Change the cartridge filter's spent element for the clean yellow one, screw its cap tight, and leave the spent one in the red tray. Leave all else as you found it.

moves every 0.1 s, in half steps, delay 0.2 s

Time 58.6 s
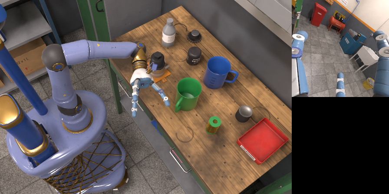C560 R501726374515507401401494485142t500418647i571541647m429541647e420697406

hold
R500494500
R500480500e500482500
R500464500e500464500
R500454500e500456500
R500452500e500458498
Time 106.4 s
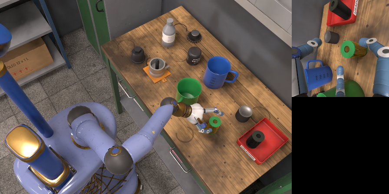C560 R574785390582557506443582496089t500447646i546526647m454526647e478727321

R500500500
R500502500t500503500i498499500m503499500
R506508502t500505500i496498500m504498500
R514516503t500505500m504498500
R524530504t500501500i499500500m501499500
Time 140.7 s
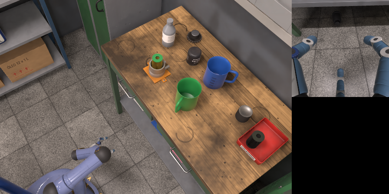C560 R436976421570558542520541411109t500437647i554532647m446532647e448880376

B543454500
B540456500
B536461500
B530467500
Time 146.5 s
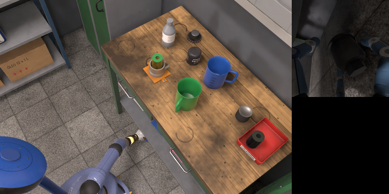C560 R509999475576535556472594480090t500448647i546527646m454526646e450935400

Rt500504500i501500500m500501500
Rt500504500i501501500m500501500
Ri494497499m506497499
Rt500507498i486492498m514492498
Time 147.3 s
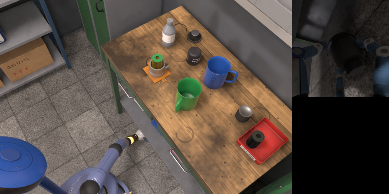C560 R509999475576535556472594480069t500463645i541520646m460520646e450935400

hold
Rt500490502i495503501m505503501
Ri492502500m507503500
Ri491501499m508502499
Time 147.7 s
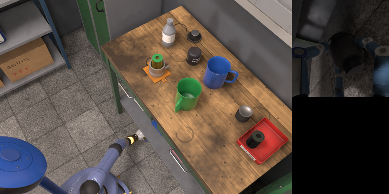C560 R509999475576535556472594480072t500460647i542521647m459520647e450935400

Ri490500499m509501499
Ri489499498m510500499
Ri489498498m511499499
Ri488498498m512498498
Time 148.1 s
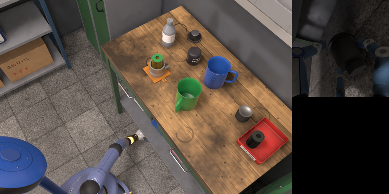C560 R509999475576535556472594480075t500458646i541523648m459523647e450935400

R494490495i487497498m513498498
R485480489m514497498
R466480475i486496497
R444488458500500502500i485496497m515496497
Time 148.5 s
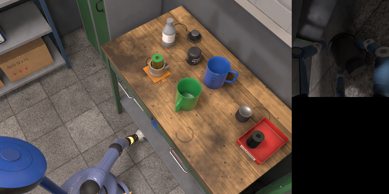C560 R508999474576535556472594480075t500458646i541523647m459524647e450932402

R434494449498502504500i484496497m516496497e488458521
R430496448498502504500i484496497m517495497e485468517
R430496448498502506500i483495497m517495497e483470515
R432494449497504508500i482495497m518495497e487466513
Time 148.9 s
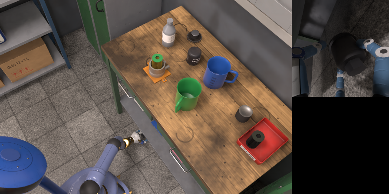C560 R496999465575537555470593479074t500458646i540523647m459523647e448922407

R438490459493506515500m519495496
R447488466490508521500i481495496m520495496
R454484474488508527500i480495496
R458482479487510533500i479495496m521495496
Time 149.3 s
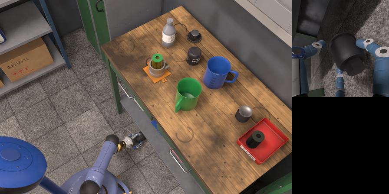C560 R481999456573545552462589477073t500458646i541522647m460522647e446913410

R461482483485512535500i478495496
R464486483485512535500i477495496m522495496
R466488483485510537500m523494495
R469490484485510537500i476495495m524494495e541446483
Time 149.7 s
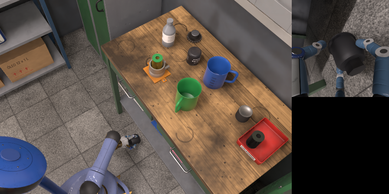C560 R472999451563565542440575472073t500458646i540522647m460522647e451899409

R471492486485510537500e541454481
R473494486485510537500i475494495m525495495e537462481
R475496488485510535500i474494494m526495495e533468481
R477498488483510536500e527476484
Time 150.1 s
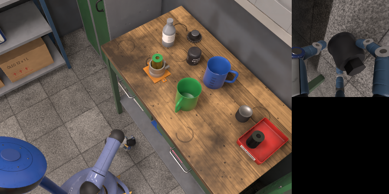C560 R465999447546584531421554471073t500458646i540522647m460521647e459890406

R479500490483510538500i473494494m527495494e525478484
R481502491485510537500i472495494m528495494e529484482
R483506493487510537500i471495493e536500479
R485508493487510537500m529496493e554518470
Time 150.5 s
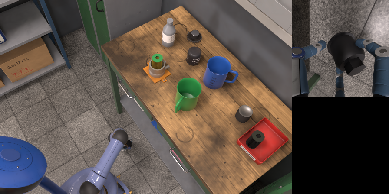C560 R460999445527594519409532472072t500458646i540521647m460521647e463886403

R485508493485510537500i470495493e569536458
R485510493485510537500m530496493e574554450
R485510493485510537500i469494492
R487510493487510537500i468494492m531496492
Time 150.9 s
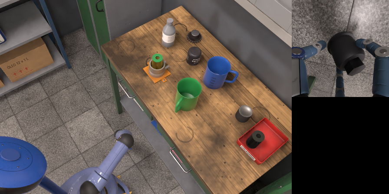C560 R455999443499600507403501478072t500458646i540521647m460521647e476893395

R485510493487510537500m532496492
R485510491487510537500i467495491
R487508493488508531500m533496491
R492506495492506523500i466495491m534496491
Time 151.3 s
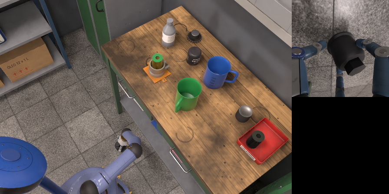C560 R451999441476597499404476485072t500458646i540521647m460521647e484904387

R496504496495504512500
Ri465495490
Ri464495490m535496490
Rm536496490
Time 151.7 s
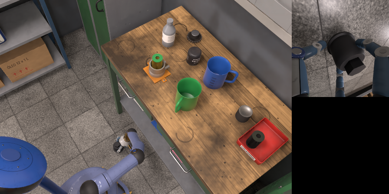C560 R449999440460591494409459491072t500458646i540521647m460521647e487913383

Ri463494489
R500502500m537496489
R500508500i462494489
R500516500i462494488m538496489
R500518500i461494488m538496488
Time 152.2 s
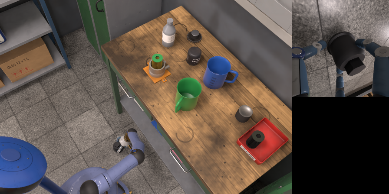C560 R449999440460591494409459491072t500458646i540521647m460521647e486914383

R500516500m539496488
R500512500t500496500i463496489m536497489
Rt500491500i467500491m532501491
Rt500487500i471503493m528503493
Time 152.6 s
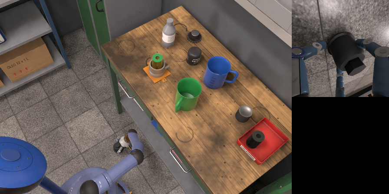C560 R449999440460591494409459491072t500458646i540521647m460521647e485917383

Ri473504494m526504494
Rt500495500i475503494m525502494
Ri476501495m524501495
Ri477500495m523500495
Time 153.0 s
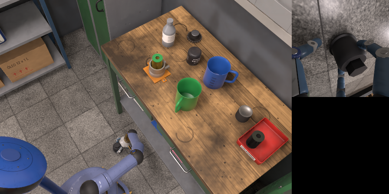C560 R449999440460591494409459491084t500446647i540526647m460527646e485917383

Ri478500496m522500496
R500500500i480500496m521500496
Ri481500497m521500497
Ri483498497m519499497
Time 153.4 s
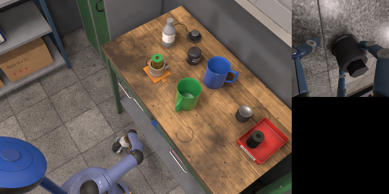C560 R449999440460591494409459491088t500445647i540530646m459530646e485917383

Ri484497498m518498498
Ri485496498m517498498
Ri486496498m515497498
Ri486499498m514497498
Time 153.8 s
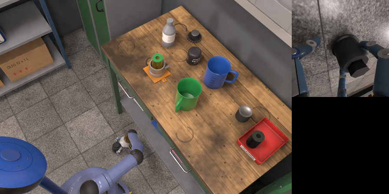C560 R449999440460591494409459491089t500445647i541530646m460532646e485917383

Ri488499499m513497499
Ri489499499m511496499
Ri490498499m510496499
Ri491498499m509496500
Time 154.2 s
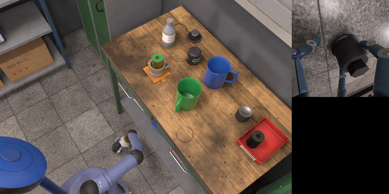C560 R449999440460591494409459491088t500445647i541530646m460531646e485917383

Ri492498499m507496500
Ri493498500m506497500
Ri495498500m504497500
Ri496498500m503497500
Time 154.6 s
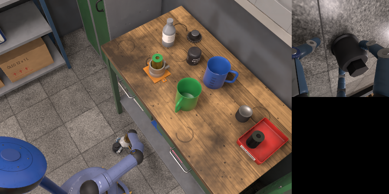C560 R449999440460591494409459491087t500445647i541529646m459528647e485917383

Ri498498500m502498500
Ri499498500m501499500
Ri501499500m500501500
Ri501499500m499501500
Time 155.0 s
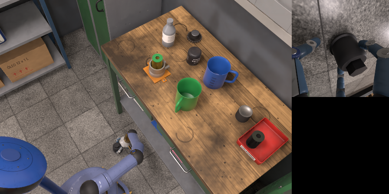C560 R449999440460591494409459491087t500445647i542527647m458525647e485917383

Ri502500500m498502500
Ri503500500m497502499
Ri504501500m496502500
Ri504501500m496501500
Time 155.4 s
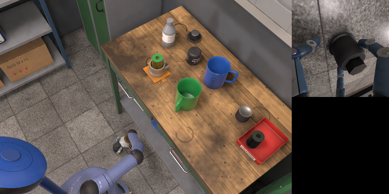C560 R449999440460591494409459491088t500445647i543526647m457526647e485917383

Rm497501500
R500498500500500498500i502501500
R496498500501500492500
R492496501503500486500
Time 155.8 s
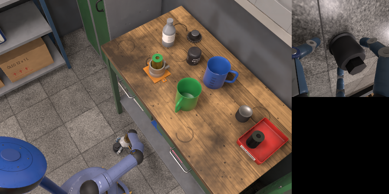C560 R449999440460592494409460491094t500445647i547527647m452528647e485917383

R486492499504500476500
R482490497505502467500
R478488498505502463500e443422561
R480488500505500463500e427428566
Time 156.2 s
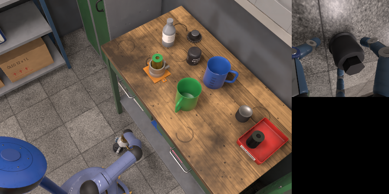C560 R447999440476597497403476491095t500445647i548528647m452528647e481906390

R484492499504500470500e424448556
R488494499502502478500e439464539
R492494501501500488500
hold
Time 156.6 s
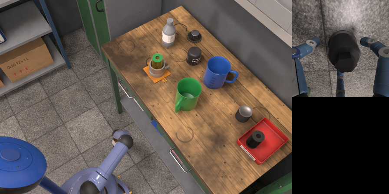C560 R444999440498600500400498492095t500445647i548528647m452528647e467894402

R500500500500500498500
hold
hold
R496502498t500503500i498499500m502499500
